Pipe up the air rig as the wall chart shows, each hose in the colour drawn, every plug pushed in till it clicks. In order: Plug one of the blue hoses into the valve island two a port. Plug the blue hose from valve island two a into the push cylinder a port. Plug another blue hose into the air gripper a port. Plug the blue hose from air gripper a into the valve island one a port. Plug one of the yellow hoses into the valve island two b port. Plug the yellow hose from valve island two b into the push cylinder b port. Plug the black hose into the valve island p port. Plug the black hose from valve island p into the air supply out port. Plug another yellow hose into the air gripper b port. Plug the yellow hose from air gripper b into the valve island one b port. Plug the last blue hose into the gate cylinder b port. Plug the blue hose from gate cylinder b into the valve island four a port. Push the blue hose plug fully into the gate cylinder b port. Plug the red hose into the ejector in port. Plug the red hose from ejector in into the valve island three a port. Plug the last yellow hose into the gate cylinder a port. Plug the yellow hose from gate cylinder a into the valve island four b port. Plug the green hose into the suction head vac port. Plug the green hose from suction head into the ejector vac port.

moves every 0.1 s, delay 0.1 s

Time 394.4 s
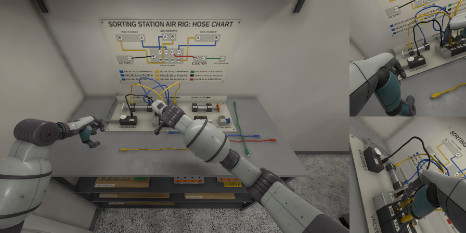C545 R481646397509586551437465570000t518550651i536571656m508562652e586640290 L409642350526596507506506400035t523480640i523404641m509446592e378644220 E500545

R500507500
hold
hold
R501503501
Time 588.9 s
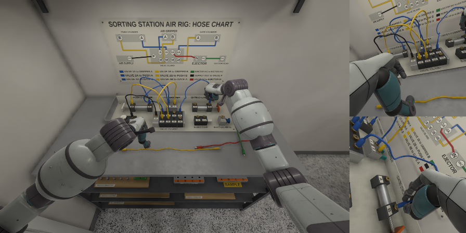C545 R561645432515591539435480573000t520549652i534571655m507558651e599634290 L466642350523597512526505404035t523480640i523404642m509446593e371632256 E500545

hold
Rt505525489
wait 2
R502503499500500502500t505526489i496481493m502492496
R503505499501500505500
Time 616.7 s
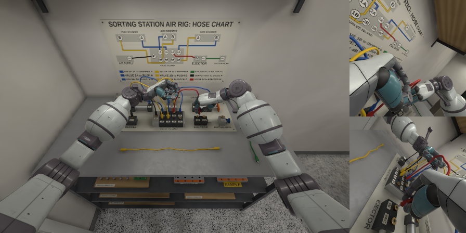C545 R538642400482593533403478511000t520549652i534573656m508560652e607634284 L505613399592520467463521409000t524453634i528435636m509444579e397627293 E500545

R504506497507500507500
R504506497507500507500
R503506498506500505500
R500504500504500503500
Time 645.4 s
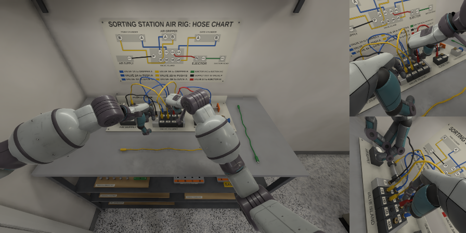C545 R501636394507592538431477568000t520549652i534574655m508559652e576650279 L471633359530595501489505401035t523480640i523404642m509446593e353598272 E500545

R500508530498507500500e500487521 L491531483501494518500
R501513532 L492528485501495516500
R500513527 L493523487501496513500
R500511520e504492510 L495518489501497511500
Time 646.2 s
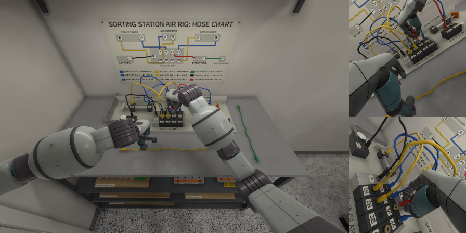C545 R500642409510593535437479575000t520549652i534574655m508559652e576642290 L464648351501600506498506400035t523480640i523404642m509446593e358605273 E500545

hold
R500501500501500500500
R500502498504500499500
R500504495508500498500
R500505493511500497500
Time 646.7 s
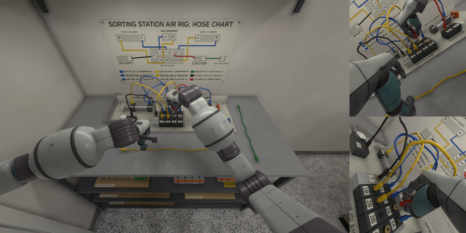C545 R501642409511592537437478574000t520549652i534574655m508559652e576643289 L464648351500600505498505400035t523480640i523404642m509446593e358605273 E500545

R500505494511500497500 L500500500
R500504498507500497500
R500503502
R500502503
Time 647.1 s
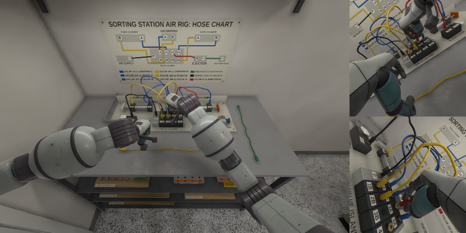C545 R501644408514586549436470571000t520549652i534574655m508559652e578647283 L464648351500600505498505400035t523480640i523404642m509446593e358605274 E500545

R500503503
R500502503
R500502503
R500502503
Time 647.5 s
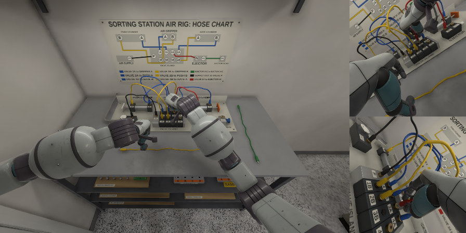C545 R501645409515586549436471571000t520549652i534574655m508559652e578647283 L464648351500600505498505400035t523480640i523404642m509446593e358605273 E500545

R500502503
R500502504
R501502504
R501503503
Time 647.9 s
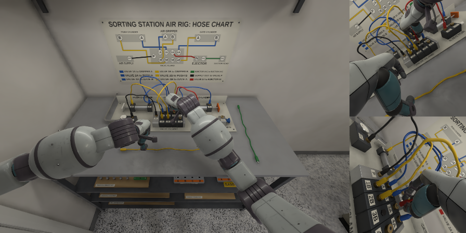C545 R501645410514586549436470571000t520549652i534574655m508559652e577647283 L464648351500600505498505400035t523480640i523404642m509446593e358605273 E500545

R501503503
R500503503
R500502504
R500500500
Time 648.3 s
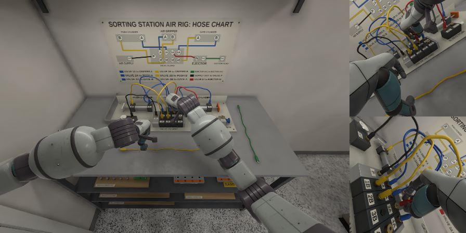C545 R501646411514586549436470571000t520550652i534574655m508559652e577646284 L464648351500600506498506400035t523480640i523404642m509446593e358605274 E500545

hold
hold
hold
hold
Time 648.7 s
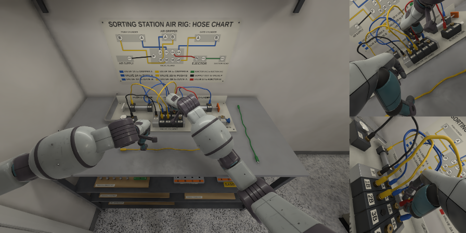C545 R501646411514586549436470571000t520550652i534574655m508559652e578646284 L464648351500600505498505400035t523480640i523404642m509446593e358605273 E500545

hold
R500501502
R500502502
R500504501
R500505499
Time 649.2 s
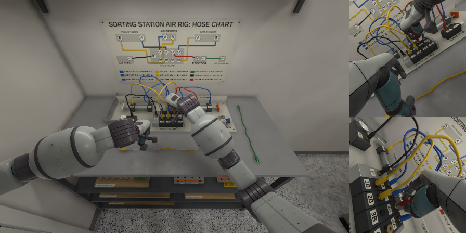C545 R501646411514586549436470571000t520550652i534574655m508559652e577646284 L464648351500600506498506400035t523480640i523404642m509446593e358605274 E500545

R500505500
hold
R500504501
hold
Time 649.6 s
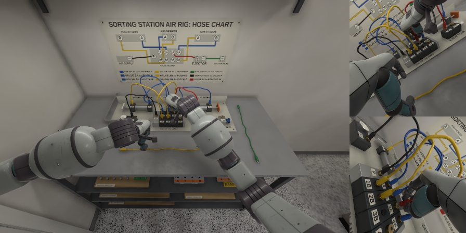C545 R501647411514586549436470571000t520550652i534574655m508559652e577647284 L464648351500600505498506400035t523480640i523404642m509446593e358605274 E500545

R500504500500500500500t504525489i497484494m500491495
R500505499503500500500t506533484i496480492m499488493
R500505497507500499500t506534484i496479492m498487493
R500506496509500499500t505535483
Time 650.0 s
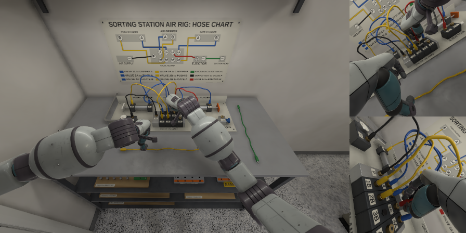C545 R501647411514584552436468570000t521550652i535574655m510559652e578647282 L464648351501600505498505400035t523480640i523404642m509446593e358605274 E500545

R500506496509500499500
R501509498505500500500i495479492
R501511500502500501500
R501512501500500502500
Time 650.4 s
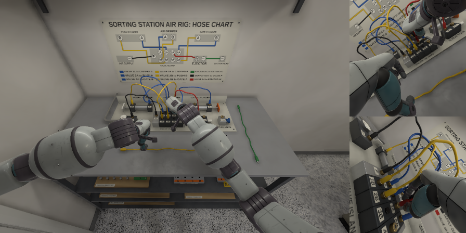C545 R501648410514579560436461566000t521550652i535574655m510559652e579651277 L464648351501600505498505400035t523480640i523404642m509446593e358605274 E500545

R501514500499500502500
R501516501499500502500
R501517502499500502500
R501516502
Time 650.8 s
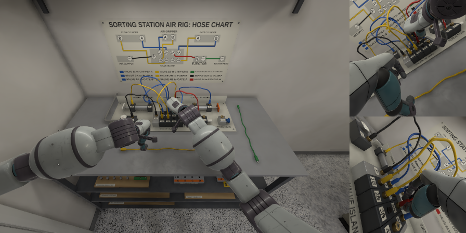C545 R501650410511579560437458566000t521551652i535574655m510559652e579651275 L464649351500600505498505400035t523480640i523404642m509446593e358605274 E500545

hold
Rm497486492
hold
hold
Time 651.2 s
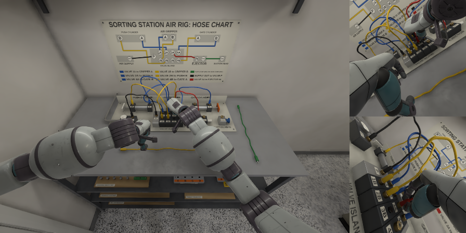C545 R501650410510579561438457566000t520551652i535574655m509560652e579652275 L464649351500600505498505400035t523480640i523404642m509446593e358605274 E500545

hold
R501505502 Lt500499499i500501499
R501499502t505527488i496481493m500491494 Lt501496493i501504493
R500498502t503507496i497492496m501504499 Lt501493494i501507494
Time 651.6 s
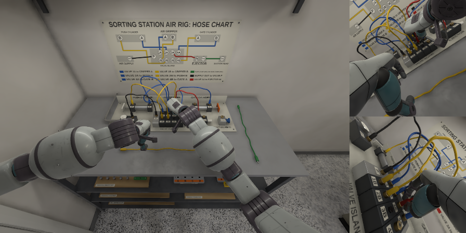C545 R501650410510579560438458566000t520552652i535575656m508560652e579652274 L464648351500600505498505400034t523479639i524404641m509446593e358605274 E500545

R500499501t501489501i499503499m501518502 Lt501490495i502509496
Rt500485501i499505499m500516501 Lt500490498i501510499
Rt501483502i499505500m500517503 Lt500493500
Rt501490501i499505500m500507501 Lt500496500i500505500
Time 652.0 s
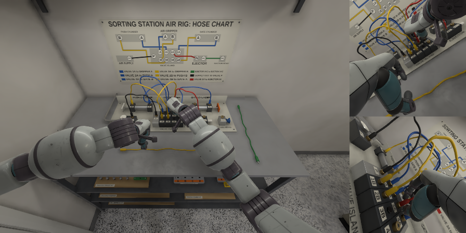C545 R501649410510580560437458566015t521541652i534577654m510575653e579651274 L464648351500600506498506400017t524468633i525416635m509446593e358605273 E500545

Rt500497501 Lt501500500i500504500
Rt500501500
R500500500500499500500i500503500 Lt500499500i500502500
R499492499500495500500 Lt500496500
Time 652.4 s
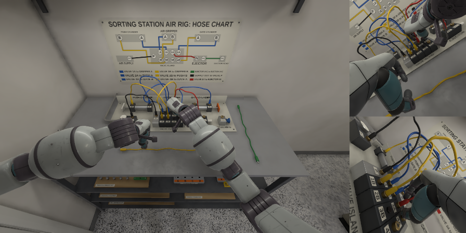C545 R501649410510579560437458566025t521535653i533580654m509580654e579651274 L464648351500600506498506400013t524467633i526420635m509446593e358605273 E500545

R498483498500490500500 Lt500499500i500501500
R496478496499485500500 Lt500496498i501505498m500500497
R493479492499482501500i500501501 Lt500499500i500501500m500499500
R490482489499481501500i500500501 Lt500498499i500502499m500500499
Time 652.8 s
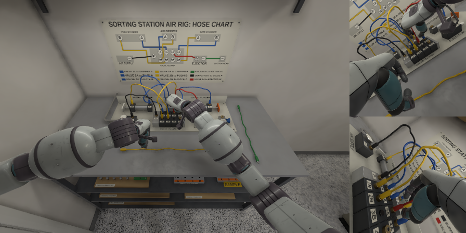C545 R500642409501579561428459555025t521536653i533582654m509580654e588646279 L464648351500600506498506400008t524463632i526423634m509446592e358605273 E500545

R489487486499480501500 Lt500500501i500497501m500500502
R489489484499480501500i500499500 Li500498501m500500501
R490491481498481501500i500498499
R494490469498487501500
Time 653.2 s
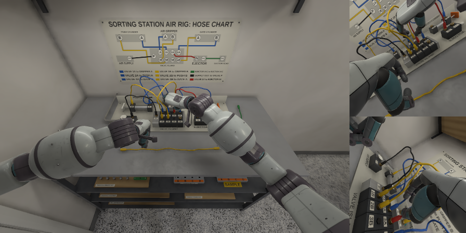C545 R495636403485579559416459534025t521536653i533581655m509580654e602635286 L464648351500600506498506400009t524463633i526421635m509446593e358605273 E500545

R499489456498493499500
R505490448496495495500i501500500
R511487448495494491500
R520488451494493490500
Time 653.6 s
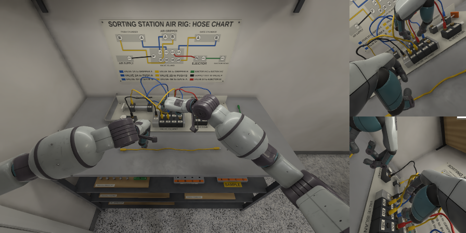C545 R495631385483582555411463526024t521536653i534580654m509580654e612631284 L464648351501600506498506400009t524463633i526421636m509446593e358605273 E500545

R528491457493494490500
R538493467494495491500
R546493475495495493500
R551495482495496494500
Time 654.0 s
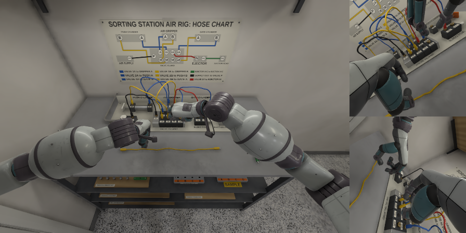C545 R508627368490587549405477521024t521536653i534580654m509580654e626622281 L464648351501600505498505400009t524463633i526421636m509446593e358605273 E500545

R554496486496497495500
R554497488496497495500
R554496489496497495500
R554496489496497495500
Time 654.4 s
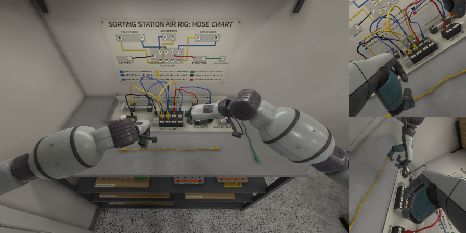C545 R529626362494589544403485517024t521536653i534580654m509580654e644608271 L464648351501600505498505400009t524463633i526421636m509446593e358605273 E500545

R554496489497497495500 L500502500
R554497488497497495500 L500512500
R554496488497497495500 L500524501
R555496488497497495500 L499533502
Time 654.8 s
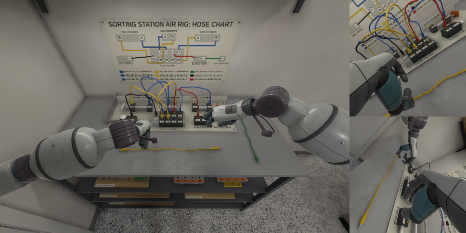C545 R551624357498591541401492513024t521536653i534580654m509580654e658593259 L464651351500600505498505400009t524463633i526421636m509446593e358606273 E500545

R554496489497498495500 L499535502
R550497490497498495500 L499533501e503509494
R544497491497498496500 L500530500e502507495
R537498492497498497500 L499522501
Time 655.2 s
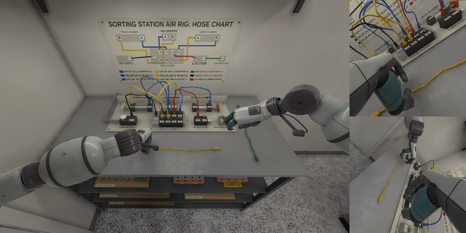C545 R573622352503592538400499509024t521536653i534580654m509580654e667577246 L464665352500600505498505400009t524463633i526421636m509446593e359610270 E500545

R529498494498499497500 L500517500
R517499497 L500509500
hold
hold
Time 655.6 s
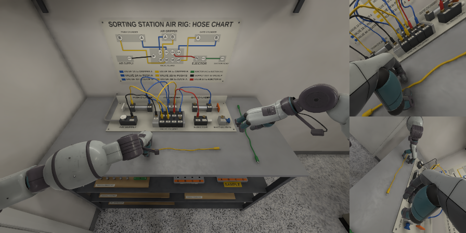C545 R583622350505593536400502508024t521536653i534580654m509580654e671567240 L464671352500600505498505400009t524463633i526421636m509446593e360613269 E500545

hold
L500501500
L500502500
L500504500
L500505500
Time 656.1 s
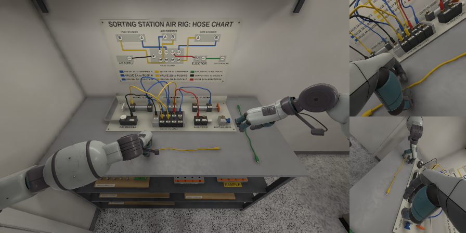C545 R583622350505593536400503508024t521536653i534580654m509580654e671567240 L464671352500600505498505400009t524463633i526421636m509446593e360613268 E500545

L500500500
hold
Li499500500
hold
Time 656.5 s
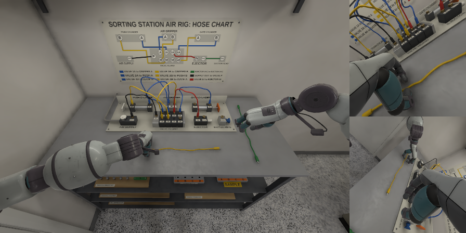C545 R583622350505593536400503508024t521536653i534580654m509580654e671567240 L464671352500600505498505400009t524463633i526421635m509446593e360613268 E500545

hold
hold
Lt499500501
L500501500
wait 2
L499503500
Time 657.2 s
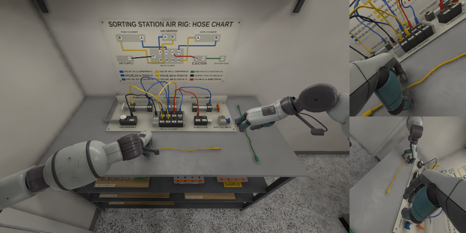C545 R583622350505593536400503508024t521536653i534580654m509580654e671567240 L464671352500600505498505400009t524462633i526421635m509446593e360613268 E500545

hold
hold
L499503501t500501500
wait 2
Rt500498500i500503500m500503500 Lt500499501i500502500
Rt500494500i500506500m500506500 Lt500496500i501505500
Rt500491500i500509500m500509500
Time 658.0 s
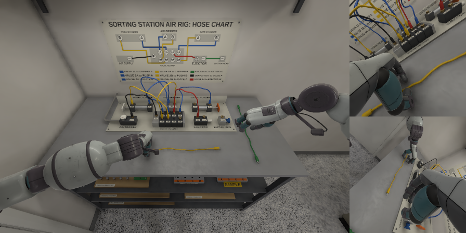C545 R583622350505593536400503508026t521535653i534581654m509582654e671567240 L464671352501600505498505400008t524462633i526422635m509446593e360613268 E500545

Rt500492500i500508500m500508500 L500503500i501505500
Lt500498501i500504501
Lt500498501i500504501
Lt500497501i500504501
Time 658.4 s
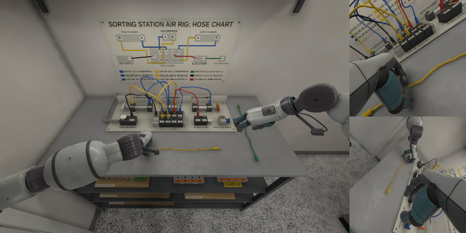C545 R583622350505593536400503508044t521526653i534590654m509590654e671567240 L464671352501600506498506400002t524459633i527428635m509446593e360613268 E500545

Lt500496500i500505500
Lt500496500i500505500
Lt500496500i500505500
Lt500496500i500504500
